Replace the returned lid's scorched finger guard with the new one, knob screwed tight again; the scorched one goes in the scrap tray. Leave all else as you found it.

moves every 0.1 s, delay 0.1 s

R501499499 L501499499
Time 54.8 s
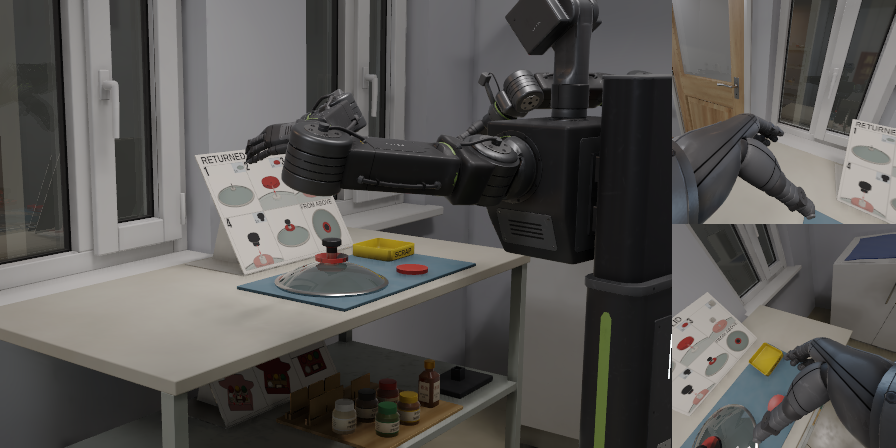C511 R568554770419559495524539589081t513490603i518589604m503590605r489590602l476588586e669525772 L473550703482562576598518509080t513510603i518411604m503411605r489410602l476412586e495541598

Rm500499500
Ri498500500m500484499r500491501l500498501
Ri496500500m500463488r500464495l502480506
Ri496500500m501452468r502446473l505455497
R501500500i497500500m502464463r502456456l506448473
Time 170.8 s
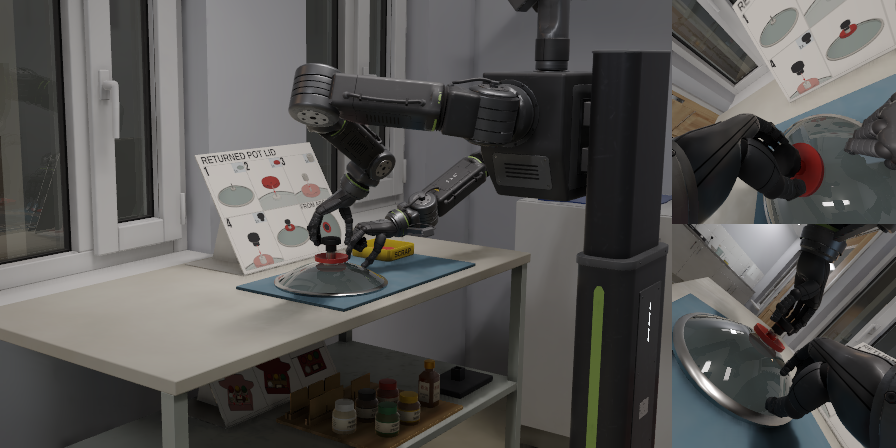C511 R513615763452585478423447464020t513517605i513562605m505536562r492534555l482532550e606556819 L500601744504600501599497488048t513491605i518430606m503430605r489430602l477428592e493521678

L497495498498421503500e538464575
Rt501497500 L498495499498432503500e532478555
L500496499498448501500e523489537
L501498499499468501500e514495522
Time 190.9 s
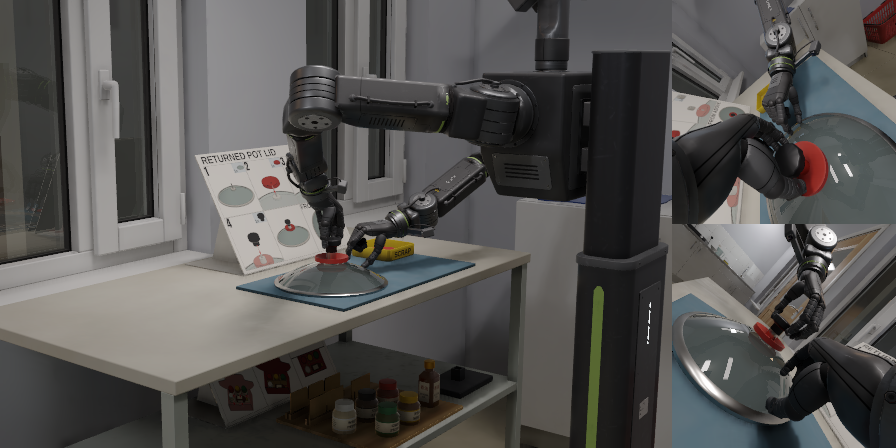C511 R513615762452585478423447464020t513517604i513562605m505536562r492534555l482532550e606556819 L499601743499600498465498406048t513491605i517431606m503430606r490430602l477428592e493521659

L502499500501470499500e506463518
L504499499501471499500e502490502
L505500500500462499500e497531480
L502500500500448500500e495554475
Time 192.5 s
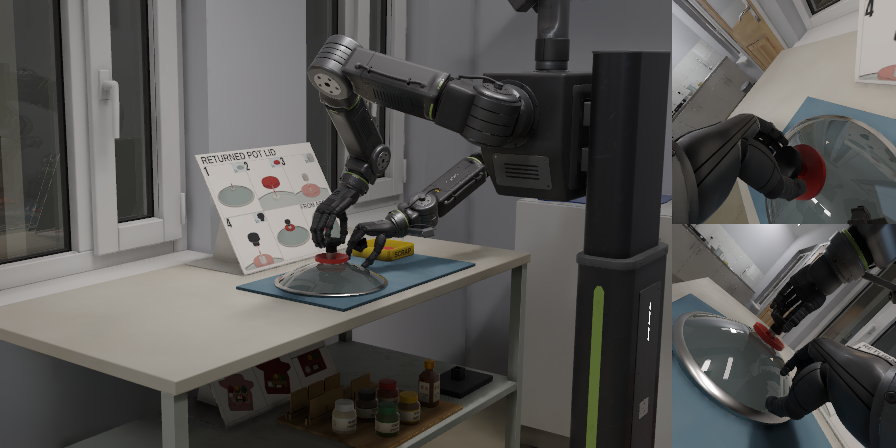C511 R513616763452585478423447464019t513517604i513562605m505536562r492534555l482532550e606556819 L498601744501600500578499563048t513491605i517431606m503430606r490430602l477428592e503508702

hold
L500499500
hold
Rt500498501
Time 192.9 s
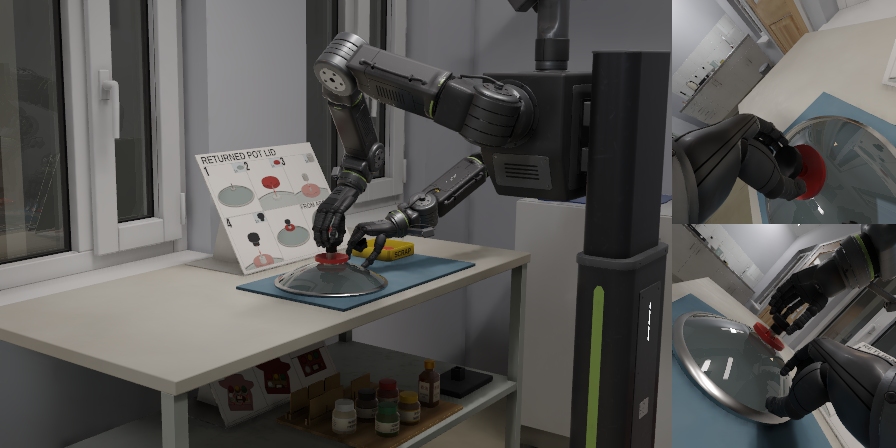C511 R513615763452585478423447464019t513517604i513562605m505536562r492534555l482532550e606556819 L499600744500600500567500574048t513491605i517431606m503430606r490430602l477428592e506507706

Lm500501500l500501500
Lt499495500i500505500m500505500r499505500l500505500
L501500498l500505500
Lt500495500i500505500m500505500r500505500l500505500
Lt500496500i500506500m500506500r500505500l500505500
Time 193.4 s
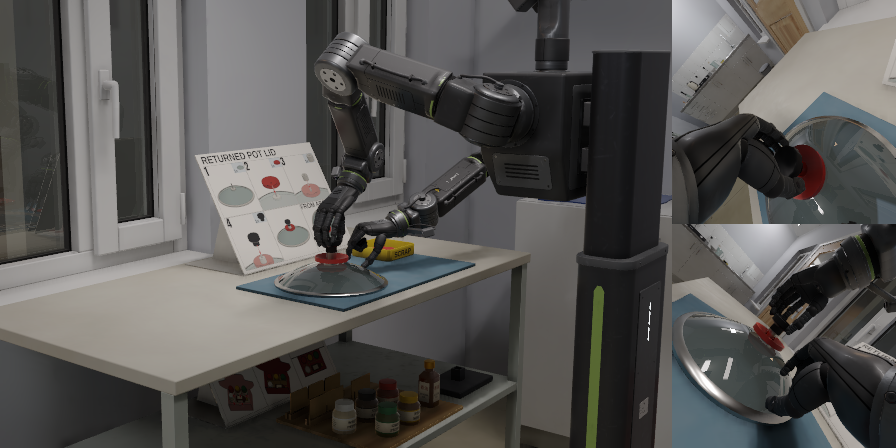C511 R513615763452585478423447464019t513517605i513562605m505536562r492534555l482532550e606556819 L499600744500600500567500574041t512488605i517434606m503434606r489433602l477432592e506507707

L501500498500503500500t500496500m500501500r500505500l500505500
L501500498500507500500t500499500i500500499r500505500l500505500
L501500499500517499500t500493499i500504499m500503499r500505500l500504500
Rt499498499 L501500499500529500500t501485497i500508498m501505498
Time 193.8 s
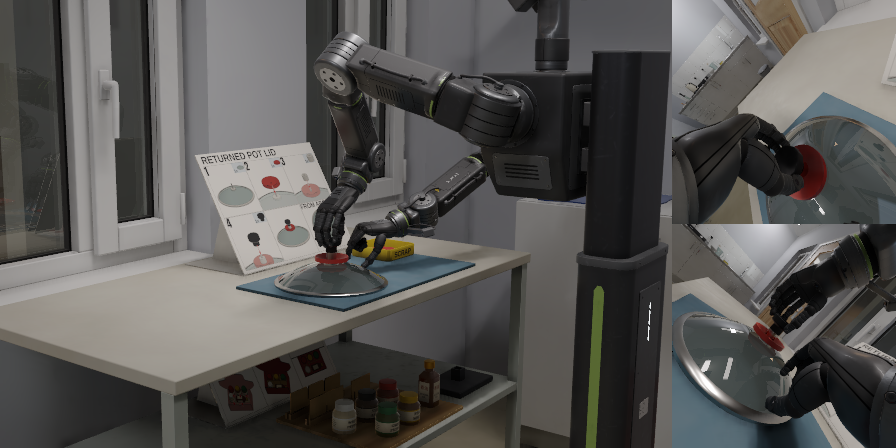C511 R513615763452585478423447464019t513517605i513562605m505536562r492534555l482532550e606556819 L499600744500600500569500573037t513486605i518436606m503435606r489439602l477438592e506507706

L501499499500545500500t501483496i500510498m501506498e499485488
L501499499500560500500t500483496i500511498m501506498l500501500
Rt499497500 L502500499500570499500t500481496m500506499l500501500e482495459
L503500499500576499500i499511498e468516434
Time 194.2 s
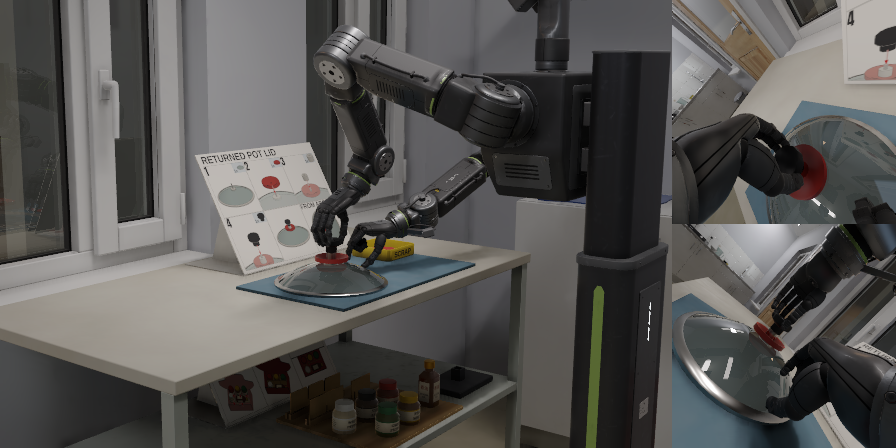C511 R513616763452585478423447464020t512517604i513562605m505536562r492534555l482532550e606556819 L499601744500600500592500540034t513484604i518437605m503436605r489442602l477440592e506503703

Rt500498501 L503500499501578499500t501480495m500506499e461536411
L503500499501579500500t501481495e466549401
L502500498502579500500e477552398
Rt501500500 L501500498502579501500e489548408
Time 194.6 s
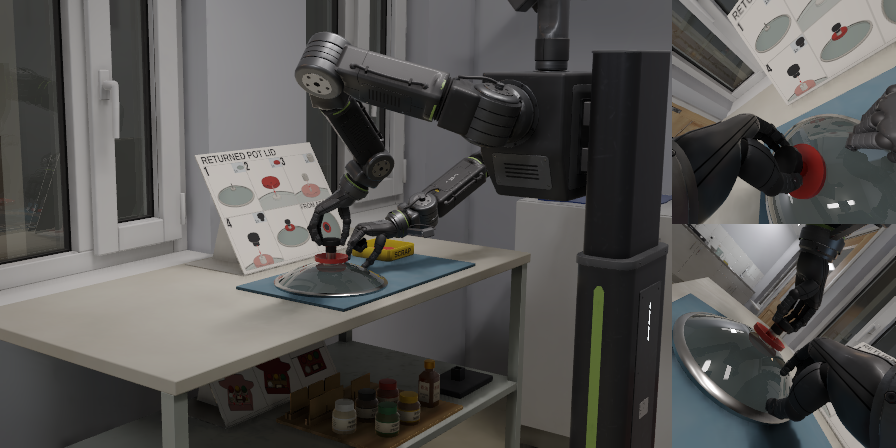C511 R513615762452585478423447464021t512515604i513562605m505536562r492534555l482532550e606556819 L500601744502600499592498461034t512483604i517437605m503436605r489443602l477441592e496509681

L500500498502573501500e498538430
L500500498502565501500e502515459
Rt502501500 L501500499502557500500
L500500499502551499500e502479505
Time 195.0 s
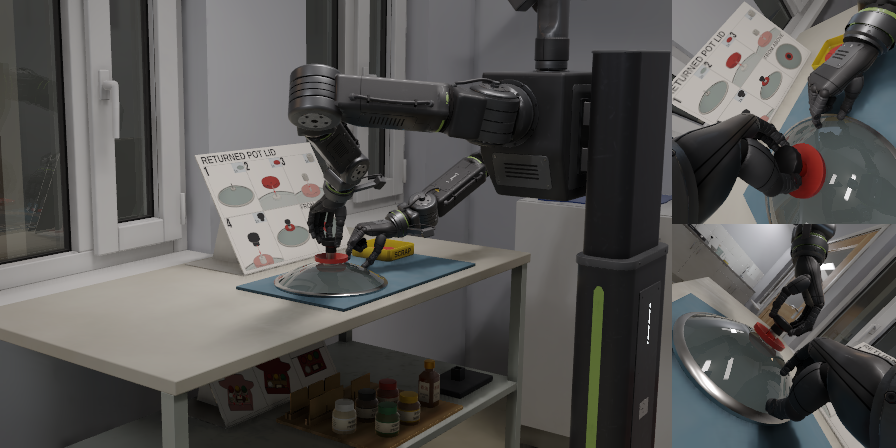C511 R513616762452585478423447464021t512515604i513562605m505536562r492534555l482532550e606556819 L500601743500600497536497407034t512483604i517437605m502436605r489442602l477441592e494521657

Rt502501501 L498499500502545499500
Rt502502501 L498499501502540499500t504482496i500512498m501508498r500502500
L499499501502538500500
L500499501502543499500
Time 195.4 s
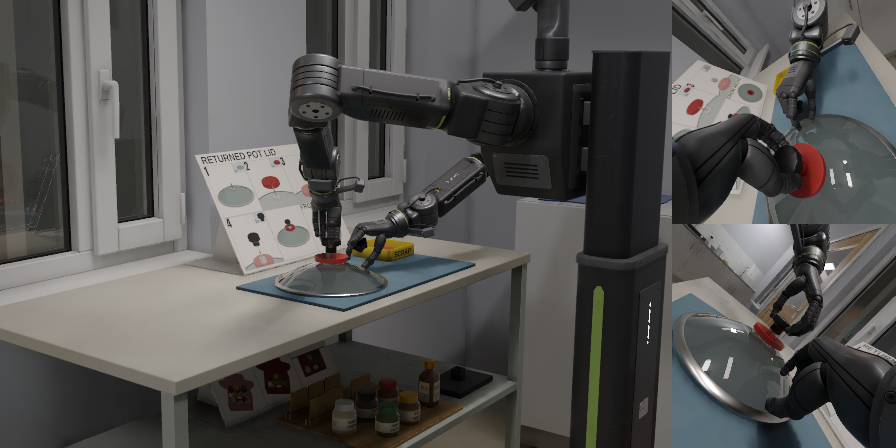C511 R513616763452585478423447464020t512516605i513562605m505536562r492534555l482532550e606556819 L500601743500600498485498401034t513484604i517437605m503436605r489443602l477441592e494518658

L500500500501555499500e496536514
L500500500501566498500
Rt502502499 L500500500501574498500t498481495m501505499e497527546
L500499500501574497500
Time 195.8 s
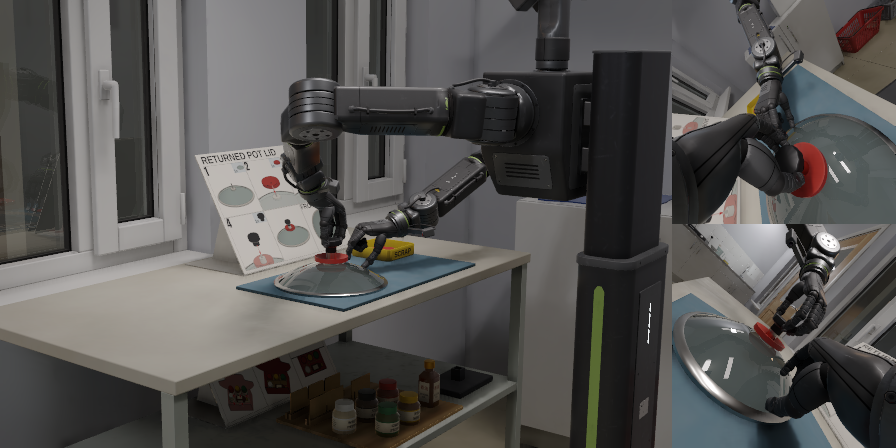C511 R513615763452585478423447464020t512517605i513562605m505536562r492534555l482532550e606556819 L499601743498600498437497422034t515484604i517437605m503437605r489444602l477441592e493528660

L501499501501565497500e501509556
L501499501500550498500e503499549
L501499501500531499500
hold
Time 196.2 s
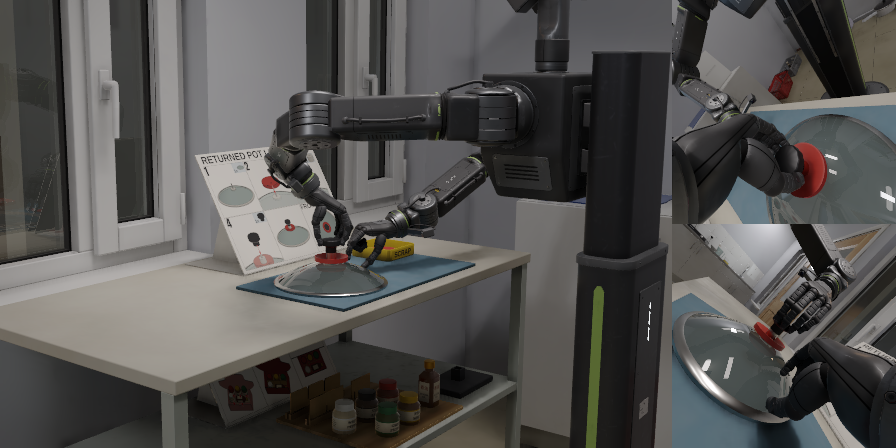C511 R513616763452585478423447464019t512517604i513562605m505536562r492534555l482532550e606556819 L499601743500600500402500483034t515484604i518437605m503437605r489444602l477441592e493532675

Lt497481496m500506499
hold
hold
hold
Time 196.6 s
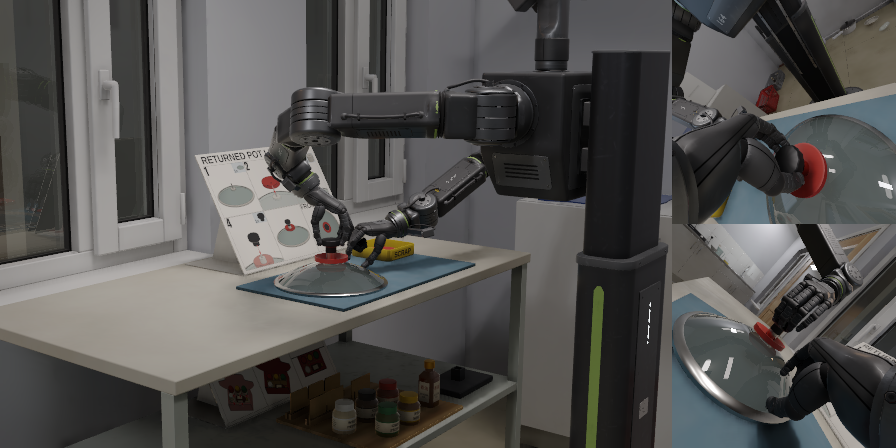C511 R513616762452585478423447464019t512517604i513562605m505536562r492534555l482532550e606556819 L499601743500600500400500496034t514484605i518437605m503437605r489444602l477441592e493531678

Rt502501501 Lt498488498i500507499m500503499
Lt500498500i500501500m500501500
L501500501500498500500t500501500i500499500m500499500r500499500l500499500
L501500501500494500500t500501500i500498500m500498500r500498500l500498500
Rt502500500 L501500501500482499500t499501500i500498500m500497500r500497500l500497500
L502500500500469499500t499502500i500497500m500497500r500497500l500496500e497496477
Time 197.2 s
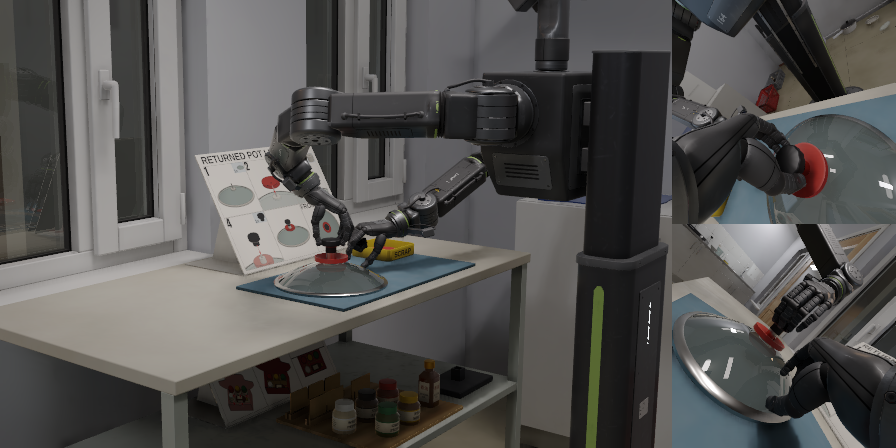C511 R513615763452585478423447464019t513518605i513562605m505536562r492534555l482532550e606556819 L499601743500600500400500495038t515486605i518436605m503436605r489443602l477440592e493531678

L502500499500451500500t499506500i500494500m500495500r500490500l500491500
Rt501499500 L502499499500437500500t498506499i500496500r500489500
L502499499500429500500t498504500e501482453
L501498499501427499500t499500500r500495500l500496500
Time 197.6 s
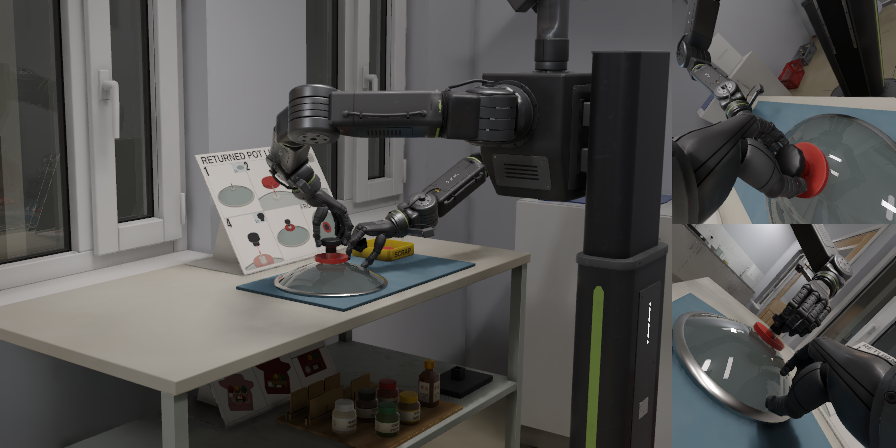C511 R513616763452585478423447464018t513518605i513562605m505536562r492534555l482532550e606556819 L499601743499600499411499454048t514491605i518431605m503431605r489435602l477432592e492529669

Rt501499500 L502498500502437499500e504473473
L503497501503450499500
L503497501502462499500
L502498501502469499500
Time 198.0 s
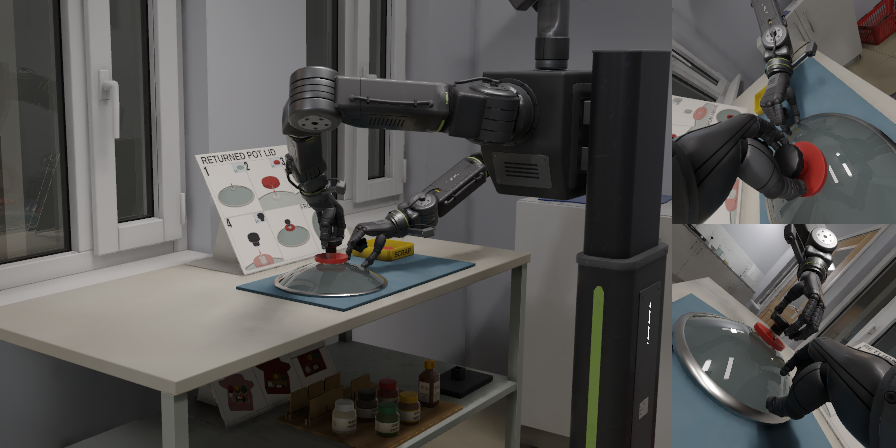C511 R513616762452585478423447464019t512518604i513562605m505536562r492534555l482532550e606556819 L499601743499600498462498407048t513492605i518430605m503430605r489430602l477428592e493521659

Rt502499500 L502499499501472499500e505467516
L504499499500470498500e501498498
L505500500500460499500e497540477
Rt501498500 L501499500500446500500
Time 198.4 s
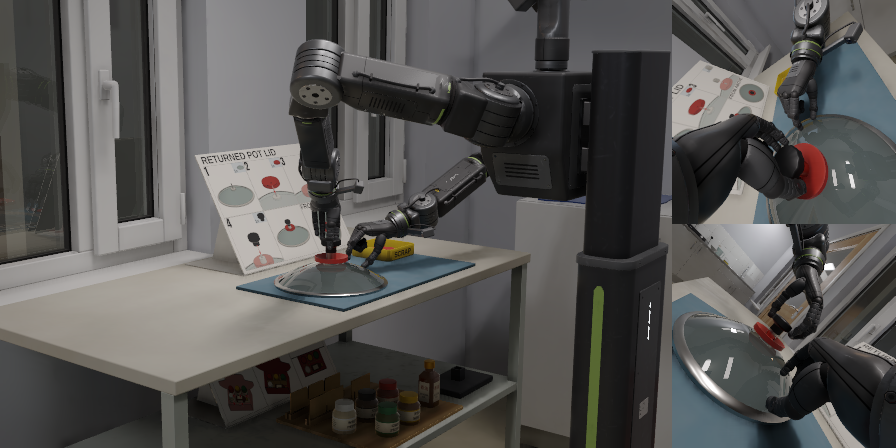C511 R513616763452585478423447464019t513518604i513562605m505536562r492534555l482532550e606556819 L500601743500600499494499400048t513491605i518430605m503430605r489430602l477428592e495511662

L496497501501433502500
Rt501498501 L493495502502424503500e495537517
L495496503502420503500e495519541
L498497503502419503500e498497566
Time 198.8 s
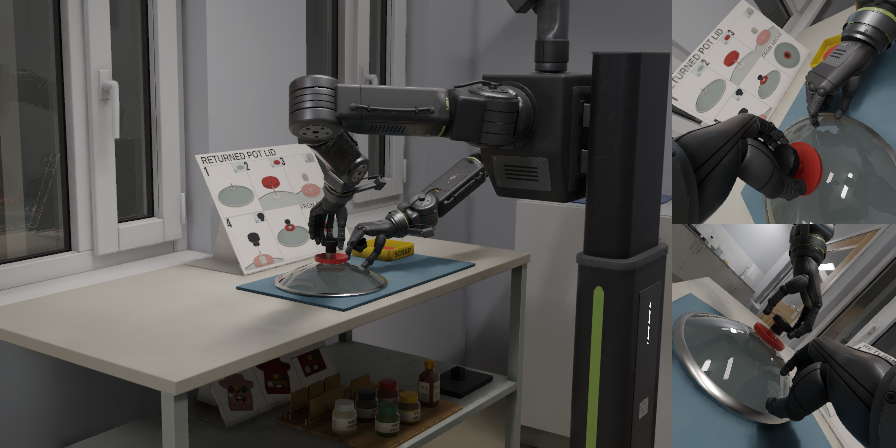C511 R513616762452585478423447464020t512517604i513562605m505536562r492534555l482532550e606556819 L500601743502600497553496415048t513491605i518430605m503430605r489430602l477428592e493526657

L500499502501420502500e507465589
L499499500500420503500e519445600
L497497498498420503500e531440599
L496496497497420504500e537451587
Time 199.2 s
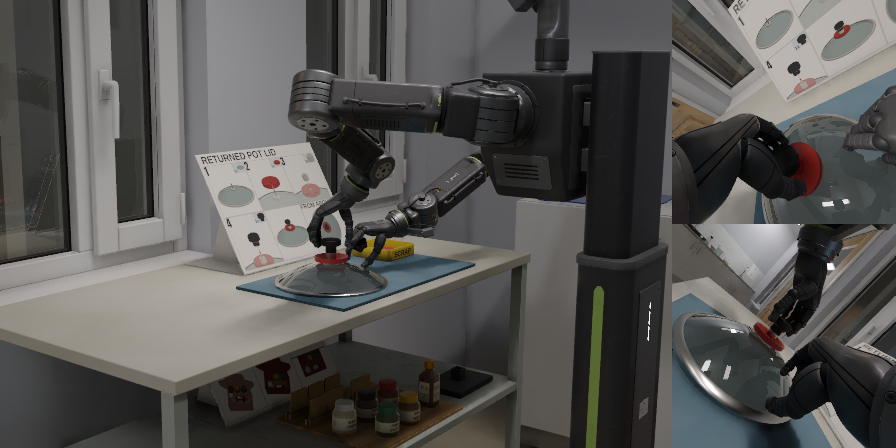C511 R513615762452585478423447464019t513517605i513562605m505536562r492534555l482532550e606556819 L500602744504600501599496484048t513491605i518430605m503430605r489430602l477428592e494521679

L497495498498427503500e535466567
L498495499498439502500e528481548
L500496499499458501500e519491531
hold
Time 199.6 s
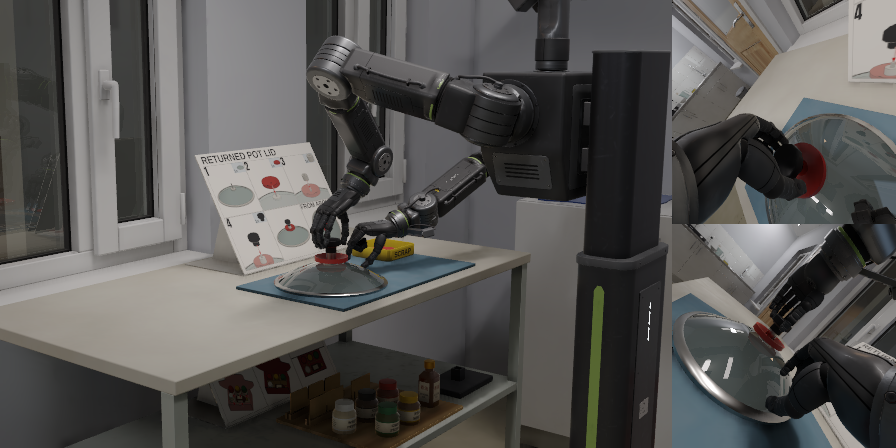C511 R513616763452585478423447464019t513518605i513562605m505536562r492534555l482532550e606556819 L499601744501600501581499558048t513491605i518430605m503430605r489430602l477428592e503508702

Rt501497500 L501499499
hold
hold
hold
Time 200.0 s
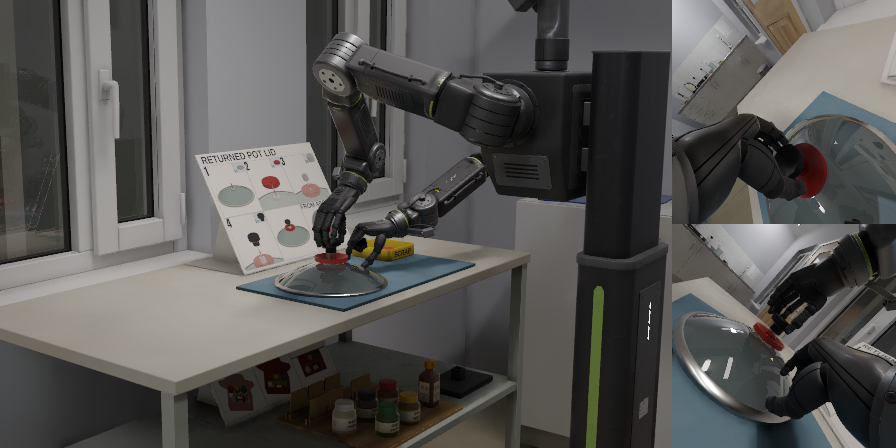C511 R513616763452585478423447464019t513517604i513562605m505536562r492534555l482532550e606556819 L499601744500600500568500573048t513491605i518430605m503430605r489430602l477428592e506507706

Lt500499500i500502500m500502500r500502500l500501500
L499500499t500495500i500505500m500505500r500505500l500505500
hold
L499500499500502500500t500495500i500505500m500505500r500505500l500504500
L500500499500505500500t500496500i500505500m500506500r500505500l500504500
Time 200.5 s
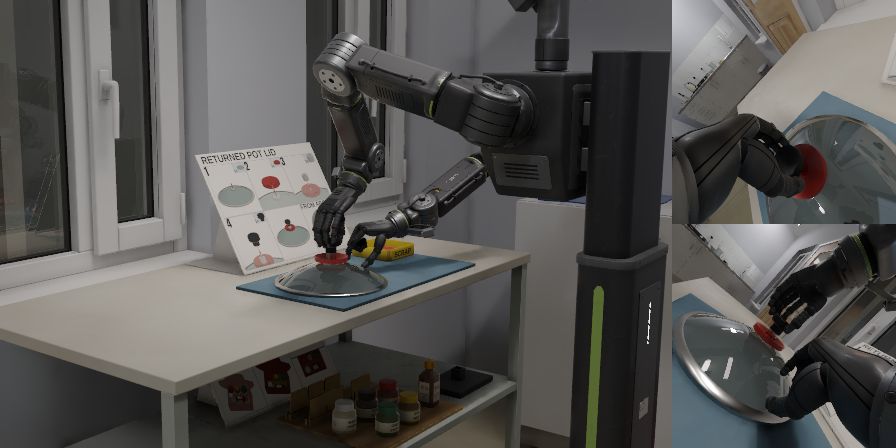C511 R513616763452585478423447464019t513517604i513562605m505536562r492534555l482532550e606556819 L499601744500600500568500573040t513487605i518435605m503434605r489434602l477433592e506507706

L500500500500510500500t500496500i500505500r500505500l500505500
L501500500500522500500t500497499i500502499m500501499r500505500l500506500
L501500500500535500500t500489498i499505499m501502499
L501500500500551500500t501482496i499508498m501504498e499483486
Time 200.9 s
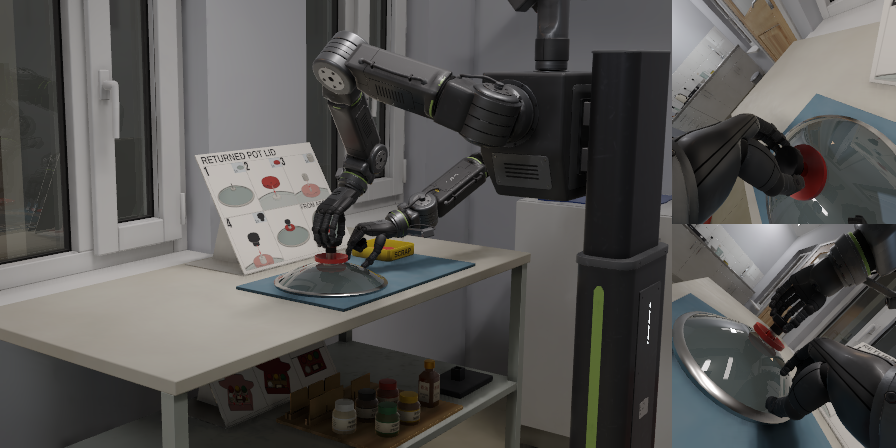C511 R513616763452585478423447464019t513517604i513562605m505536562r492534555l482532550e606556819 L498601744500600500577500563037t513486605i518437605m503436605r489440602l477439592e506506705

L502500500500564500500t500481496i499510499m501505499e491486472
L503500499500572500500t501480495i500511498m500507498r500502500l500502500e477503450
L503500499500577499500e465524425
Rt500497500 L503500499501578499500e463542406
